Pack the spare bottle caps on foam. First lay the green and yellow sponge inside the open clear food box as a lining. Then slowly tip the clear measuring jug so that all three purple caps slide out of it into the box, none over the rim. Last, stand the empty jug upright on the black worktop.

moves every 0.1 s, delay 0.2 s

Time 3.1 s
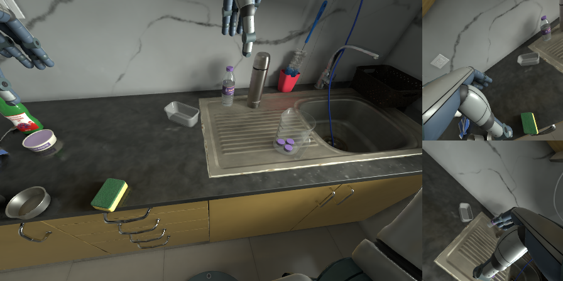C547 R514521346500600501477499597093t515490622i521603619m504605623r487605619l472601598e587521289 L431527317500600500523500403093t515510622i521397619m504395623r487394619l472398598e393530237

hold
R500502500 L500502500
R500508500e500508500 L500508500e500508500
R500517500e500517500 L500517500e500517500
R500523501e501522500 L500523500e499522500
R500526501e502523500 L500526501e498523499
R500524500e502522500 L500524500e499522499
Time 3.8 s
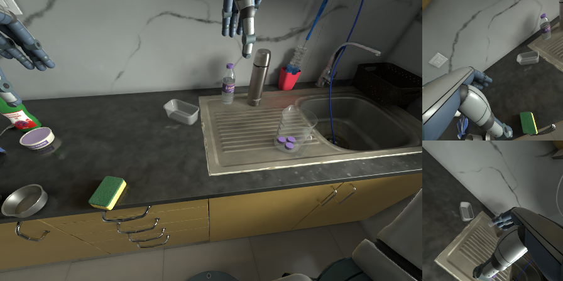C547 R514522346500600501477499597093t515490622i521603619m504605623r487605619l472601598e587520289 L431528317500600500523500403093t515510622i521397619m504395623r487394619l472398598e393530237

R500521499e500521500 L500521500e500521500
R500519499e499520500 L500519500e501520500
R500520500e500521500 L500521500e500521500
R500520501e500520500 L500520500e500520500
R500517500e499519500 L500517500e501519501
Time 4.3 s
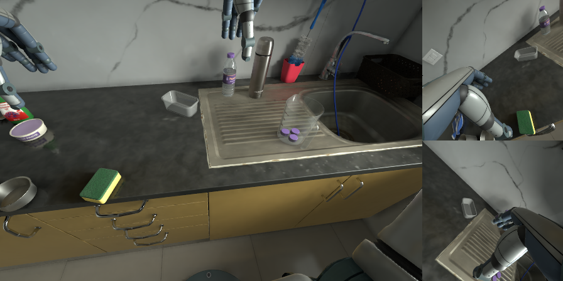C547 R514523346500600501477499597093t515490622i521603619m504605623r487605619l472601598e588520289 L431529317500600500523500403093t515510622i521397619m504395623r487394619l472398598e393530236

R500510500e497515499 L500510500e503514501
hold
hold
hold
hold
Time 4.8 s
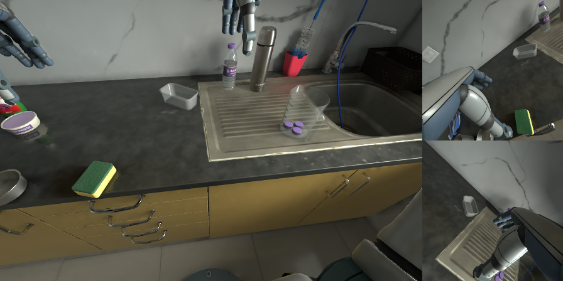C547 R514521346500600501477499597093t515490622i521603619m504605623r487605619l472601598e587521289 L431527317500600500523500403093t515510622i521397619m504395623r487394619l472398598e393530237

R500501500
Rt500499500i500502500
Rt500493499i500509496m500504498r500502499
Rt499484494i500514492m500513492r500509496l499504497
Rt499479488i500522484m500517488r500520487l499509493
Rt499481486i500519484m500522483r500525482l498516486
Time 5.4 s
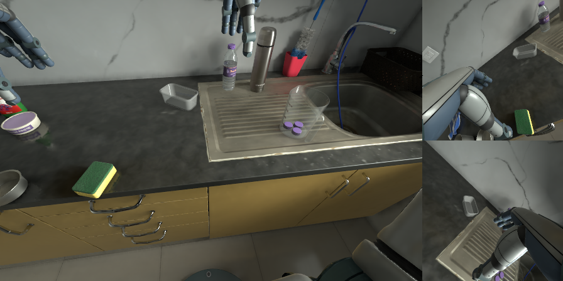C547 R514521346500600501477499597093t515486622i521609617m504607622r487607619l472602598e587521289 L431527317500600500523500403093t515510622i521397619m504395623r487394619l472398598e393530237

Rt499488488r500516487l498516485
Rt501494493i500505494m500509492r500506494l498513485
Rr500503496
Rr500502497l499504495
R499501500500499500500t501508506i500487511m500489510r500486511l503490511
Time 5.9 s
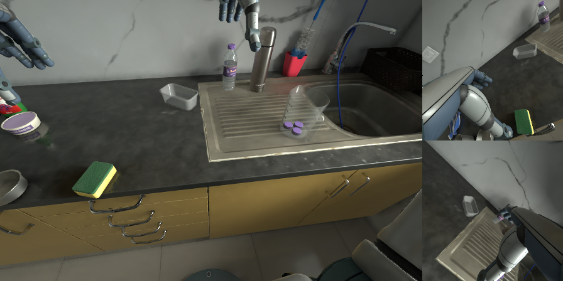C547 R514521346500600501477499597093t514464606i521630600m504631604r487630602l469622580e587521289 L431527317500600500523500403093t515510622i521397619m504395623r487394619l472398598e393530237

R496503499501497500500t500511509m500488510r500487511l503491511
R492506497502494500500t500512509i500486511m500488510r500487510l503491510
R488509495502489500500t500510506m500488508r500493504l501492508
R484512494503485501500t500510505i500494504m500495504r500494504l500496504
R481515493503483501500i500495503m500495504l500496504
